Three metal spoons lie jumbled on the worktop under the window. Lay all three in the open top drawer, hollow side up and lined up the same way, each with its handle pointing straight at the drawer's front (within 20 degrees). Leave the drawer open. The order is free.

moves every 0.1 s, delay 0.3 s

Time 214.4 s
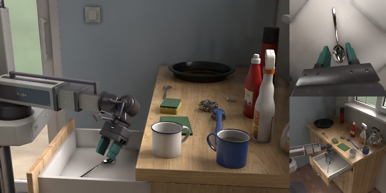C517 R466644534458578453425500566044e464607567

R485508482506501495500
R489511486508500492500
R493512492510500491500
R496510496509500492500
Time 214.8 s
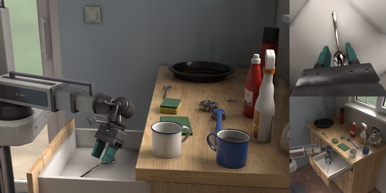C517 R462646529461581456425500567039e460607563

R498507497507500494500
R498505498506500495500
R499505499506500495500
R499505499505500494500
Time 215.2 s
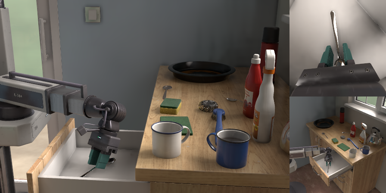C517 R459650526470589466426500567030e453607556

R499505499505500495500
R498504499505500496500
R499503499504500497500
R500502499502500498471
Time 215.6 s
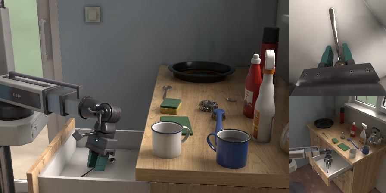C517 R459652526477594473425500567030e450607553

R500502499
hold
hold
hold
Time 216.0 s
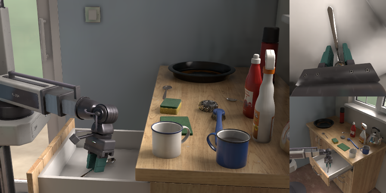C517 R459653525480596478426500567029e448606550

R501501499500500500500
R501502499500500500510
hold
hold
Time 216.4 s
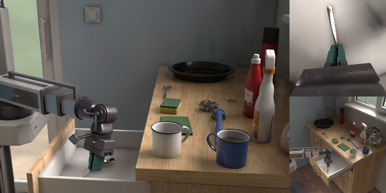C517 R458653526481596479425500567008e448606550

hold
R501502499
hold
hold
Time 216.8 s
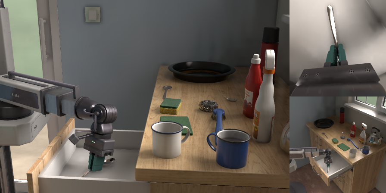C517 R459653526482596479425500567013e448606550

R500501499498500502500
R501501499
hold
R501501499498500502500
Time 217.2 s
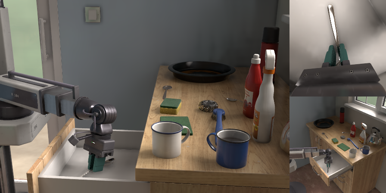C517 R459653526483597481426500567015e448606549

hold
hold
R501500499498500502500
R501500499497500502500
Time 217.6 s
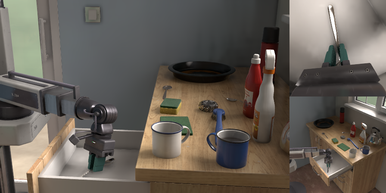C517 R459653526482596480426500567015e448606550

R500500499497500502500
R500500499497500502500
R501499500496500503500
R501498500496500503500
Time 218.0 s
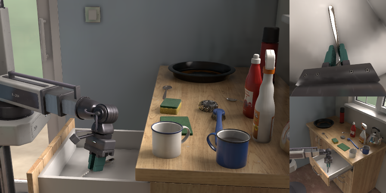C517 R459653526480596478426500567015e449607550

hold
hold
R500497501497500502500
R501496501496500503483
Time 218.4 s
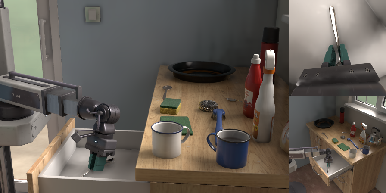C517 R459653525478594475426500567017e449607552

R501497500496500503500
R500498500
hold
hold
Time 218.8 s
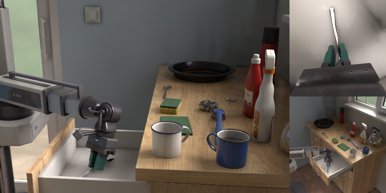C517 R459652526475592471425501567018e450607553

hold
hold
hold
hold
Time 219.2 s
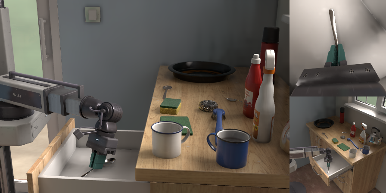C517 R459651526474592470426501567006e451607554

R500497500497500503500
R500494500494500506500
R501492501492500507500
R501491500492500507500
R501490501492500507500
R501490501492500507500
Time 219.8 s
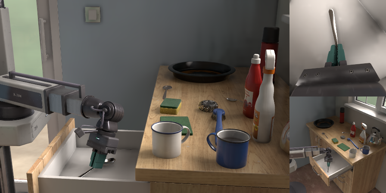C517 R459650526471590467425500567006e452607555

hold
R500497500498500502500
hold
hold
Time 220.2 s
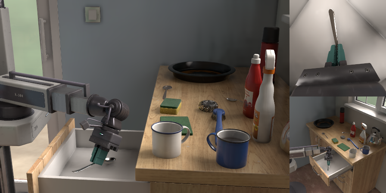C517 R460647526463582457425501567006e456607559

hold
R500498500
R500492500e500492500
R500485500e500485500
R500482500e500482500
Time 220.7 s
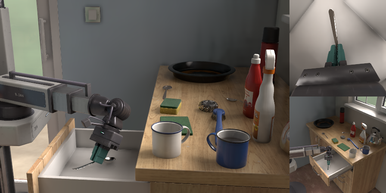C517 R460646526461581455425501567006e457607560

R500487500e500487500
hold
hold
hold
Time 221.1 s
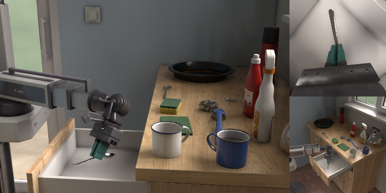C517 R460641526461581456425501567006e457602560

R499503494502510497500
R498506488504521495500
R499508483506527493500
R502508483505527492500
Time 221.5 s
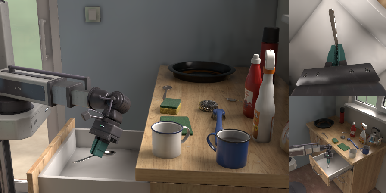C517 R460640526461581456425501567006e457600560

R506508482505527492500
R509507481504526492500
R512507479503526491500
R514506477502527491500
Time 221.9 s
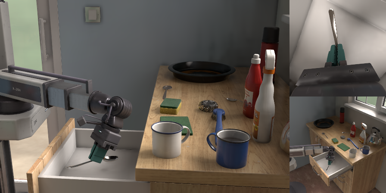C517 R459643520457587474451501587006e460600547

R517506474501526490500
R517505473500524491500
R511503482500516494500
R505501493
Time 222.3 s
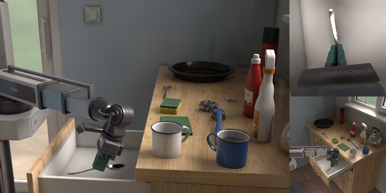C517 R464645512461592494486501599006e463600531

hold
hold
hold
hold
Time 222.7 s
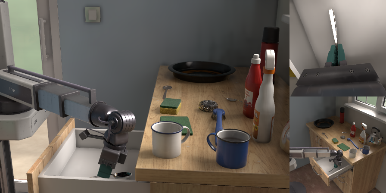C517 R468647505469595502510501600006e465600520

R500504500e499504500
R500510500e499510500
R500514500e499514500
R500511500e499511500
hold
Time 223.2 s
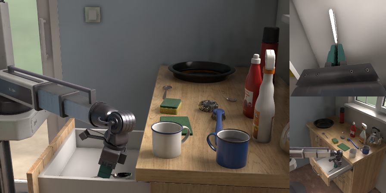C517 R468648505469595502509501600006e465601521

hold
hold
R500501500500500499519
hold
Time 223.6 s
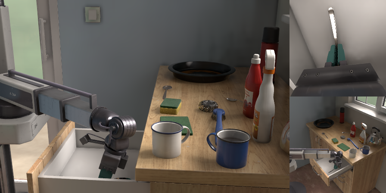C517 R468651505468595502509501600006e466605521

hold
hold
hold
hold
hold
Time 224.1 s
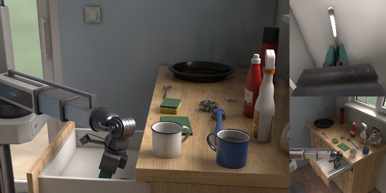C517 R468651505469595502509501600017e465605521

hold
R500499500
R500495500e500495500
R500488500e499488500
R500480500e500481500
R500473500e501476500
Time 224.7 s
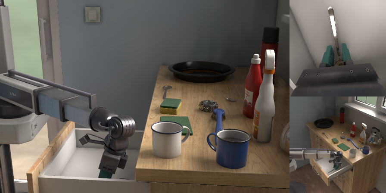C517 R468651505469595502509501600025e465605521

R500469500e502476500
R500470500e502476500
R500470500e500476500
R500470500e500477500
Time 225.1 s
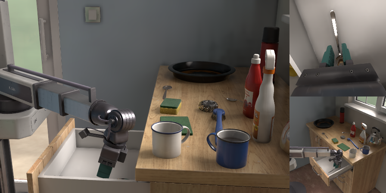C517 R468644505469595502509501600025e465598520

R500471500e500476500
R500471500e500476500
R500472500e499476500
R500476500e498476500
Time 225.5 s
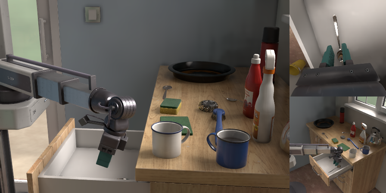C517 R468634505468595502509501600025e466588520

R500484500e498483501
hold
R500500500
hold
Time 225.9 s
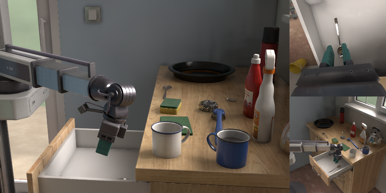C517 R469624505468595502509501600025e465578521

hold
R498500517500507500519
R496500535500515500500
R494499555500524500500
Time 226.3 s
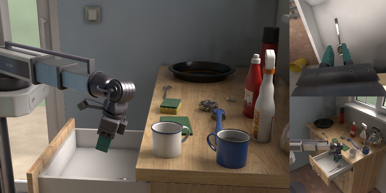C517 R468622505469595502509501600025e465576521

R494500565500528500500
R495500571500531499500
R498500573500532499500
R506499572501533500500
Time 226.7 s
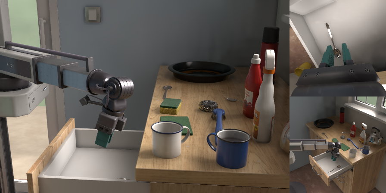C517 R467622517470595507527501596030e463576529

R514499571503533501500
R516495570509530505500
R516488569516526510500
R527485566519524510500
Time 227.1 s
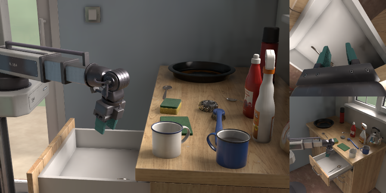C517 R467622545476595518565502576044e458576550

R539484560518523508500
R545480556520522507500
R546474555524521507500
R545468551527519506500
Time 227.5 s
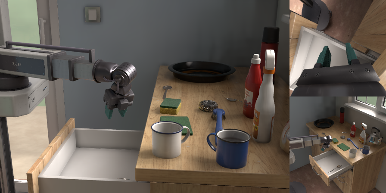C517 R474619573477588542589501546044e463576563

R547465548528518505500
R554470540523519502500
R562478532516521500500
R559484523511519499500
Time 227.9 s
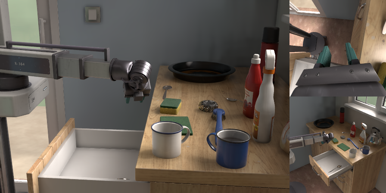C517 R492610595486569571598500520044e476576569

R548488516508515499500
R528492509505509499500
hold
hold
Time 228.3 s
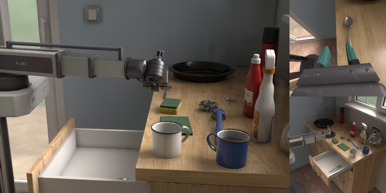C517 R514601608505551586600501494044e488576573

hold
hold
R501502500
R501508500e500509500
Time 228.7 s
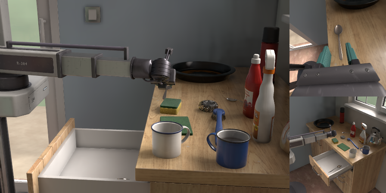C517 R521599610512547588599500487044e491576575

R500516500e500516500
R500518500e499518500
R500513500e499514500
hold
hold
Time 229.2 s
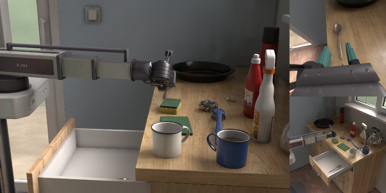C517 R521602610512547588599500486044e492579575

hold
R501502507499500500486
R502504516498501500500
R503506525496501501500
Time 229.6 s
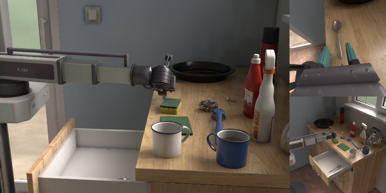C517 R521605610512547588599500486044e492582575

R504507530496500501500
R505508532495500501500
R505508531495501500500
R503507526495501500500
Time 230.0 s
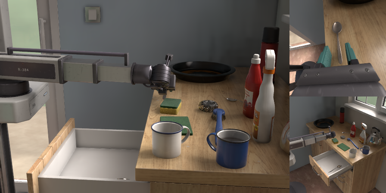C517 R522606616512549586599500486037e492582580

R502506518496500500500
R502507512495500501500
R501507508495500501500
R501507505495500501500
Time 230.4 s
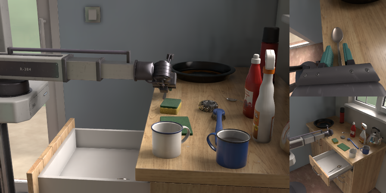C517 R524609628512555582599500485030e493582592

R501506503496500500500
hold
R500502501499500500500
hold
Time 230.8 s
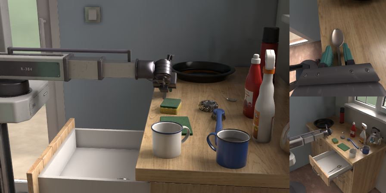C517 R524612632512561579599500485030e494582596

R500500500500500500470
hold
hold
hold
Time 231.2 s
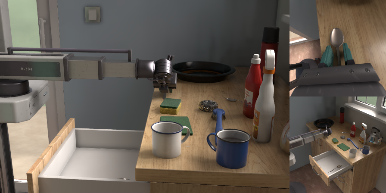C517 R525613632511563577599500485030e494582598

hold
hold
hold
hold
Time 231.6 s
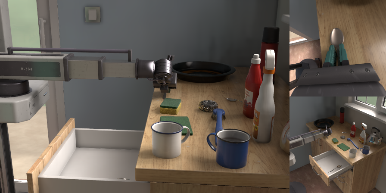C517 R525613632512563577599500485009e494582597

R500497500502500500500
R499491500507500499500
R499486499511500499500
R500483498512500498500
R501486498509500499500
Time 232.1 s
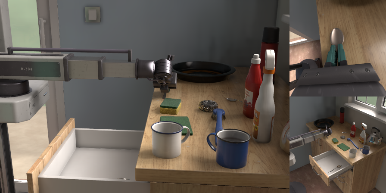C517 R525612632512561578599500485007e494582597

R500492499505500499500
hold
hold
hold
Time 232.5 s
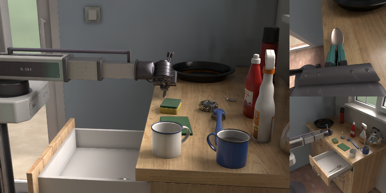C517 R524606632513550586599500485007e494582594

R493499492500505500500
R484499484501511500500
R475498473501517500500
R472498467501520500500
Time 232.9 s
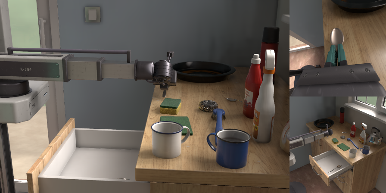C517 R524606632513549586599500485007e493582593

R469498460501523499500
R469498457501524499500
R471499450500526500500
R473501443499527501500
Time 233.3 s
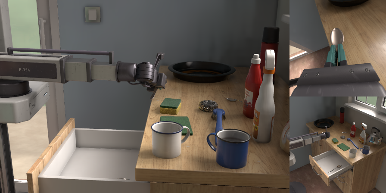C517 R516606622530548583594500465007e477582587

R474503437498527502500
R477505433497527502500
R479508431497526503500
R479509430497525504500
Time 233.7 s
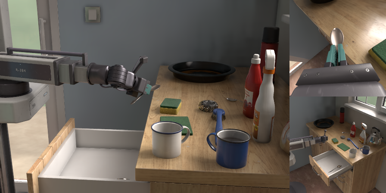C517 R504605603557547567576500435007e453582578

R478509430497524505500
R478508431497524506500
R476509430497523506500
R474509432498523506500
